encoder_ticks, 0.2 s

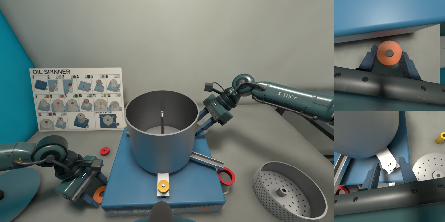R joints 84 50 -88 93 -59 65 -62, 482 -130 133, -7 64 -77, 99 11 0, 41. L joints 91 69 -117 128 -88 57 -57, 302 203 18, -12 -34 -93, -94 35 0, 49. Torso joints 274. Base. Head -2 38. Camera 116 -3 495, 79 -3 -62, -3 -100 0
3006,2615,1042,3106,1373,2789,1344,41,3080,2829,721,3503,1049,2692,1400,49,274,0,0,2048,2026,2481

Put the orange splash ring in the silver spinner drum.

3035,2625,1050,3119,1375,2819,1370,41,3114,2848,748,3526,1085,2736,1404,43,275,0,0,2048,2026,2481
